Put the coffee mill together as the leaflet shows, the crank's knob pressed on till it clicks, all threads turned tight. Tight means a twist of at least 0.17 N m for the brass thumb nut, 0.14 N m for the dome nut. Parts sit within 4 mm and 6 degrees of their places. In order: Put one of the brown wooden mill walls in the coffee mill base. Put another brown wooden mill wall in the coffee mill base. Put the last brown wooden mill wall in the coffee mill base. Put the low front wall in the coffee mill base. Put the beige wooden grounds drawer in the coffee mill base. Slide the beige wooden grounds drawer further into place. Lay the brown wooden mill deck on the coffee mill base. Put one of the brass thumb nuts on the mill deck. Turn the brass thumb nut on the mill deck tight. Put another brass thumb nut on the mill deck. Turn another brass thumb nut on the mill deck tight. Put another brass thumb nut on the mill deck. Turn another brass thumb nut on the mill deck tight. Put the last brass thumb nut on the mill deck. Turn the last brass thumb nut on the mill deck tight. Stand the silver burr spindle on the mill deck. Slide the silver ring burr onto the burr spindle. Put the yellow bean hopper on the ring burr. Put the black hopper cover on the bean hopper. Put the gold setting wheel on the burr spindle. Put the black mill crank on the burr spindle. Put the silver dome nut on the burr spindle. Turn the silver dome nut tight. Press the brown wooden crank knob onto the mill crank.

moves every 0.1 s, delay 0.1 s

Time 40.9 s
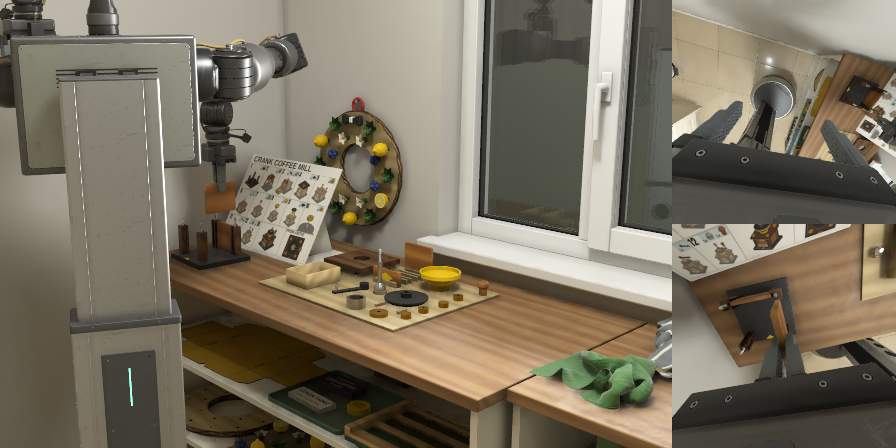C513 R418616839500600500564500423007e467522815 L320529770500600500571500571110e275453724

R499516500
R500510500
R500505500
hold
hold
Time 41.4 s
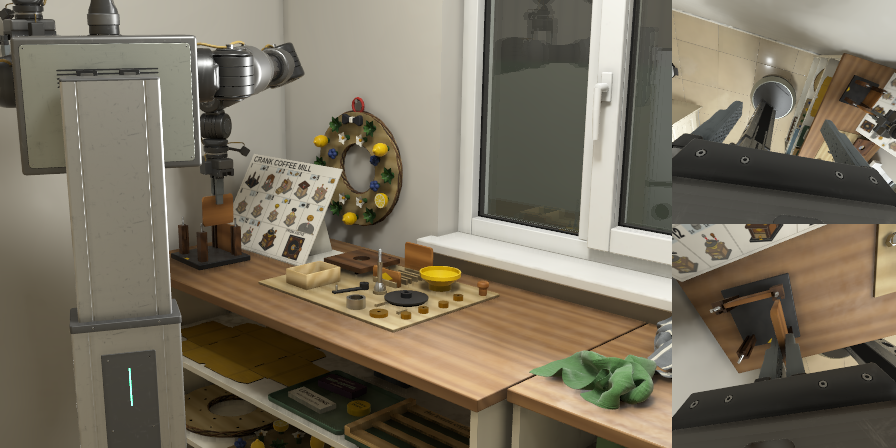C513 R417623840500600500563500422007e466526816 L320529770500600500571500570110e275453724

hold
hold
hold
R500502500
R500504500
R500508499
